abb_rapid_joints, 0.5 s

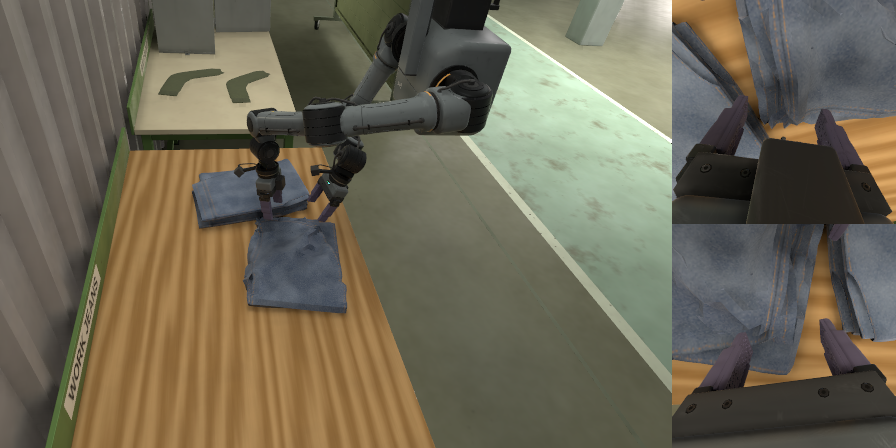R joints 20 14 -74 111 -8 -98 -114, 323 43 900, 41 -4 -91, 23 -96 15, 79. L joints 83 4 -114 72 -71 7 -45, 465 35 903, -14 6 -99, 42 91 0, 81. Torso joints 519. Base. Camera 592 1172 1810, -22 -74 -64, -97 19 12
T_ROB_R: MoveAbsJ [19.6,14.2,-73.8,111.0,-7.6,-98.4,-114.0], vmax, fine, tool0;
T_ROB_R: g_MoveTo 78.6;
T_ROB_L: MoveAbsJ [83.1,4.2,-113.9,72.2,-70.8,6.8,-45.4], vmax, fine, tool0;
T_ROB_L: g_MoveTo 80.8;
Set_torso [518.5];
Set_base [0.0,0.0,0.0];

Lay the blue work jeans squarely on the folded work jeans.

T_ROB_R: MoveAbsJ [13.3,13.0,-65.7,111.5,-2.4,-95.5,-112.1], vmax, fine, tool0;
T_ROB_R: g_MoveTo 84.6;
T_ROB_L: MoveAbsJ [84.9,2.0,-117.5,72.2,-70.9,10.7,-32.4], vmax, fine, tool0;
T_ROB_L: g_MoveTo 84.8;
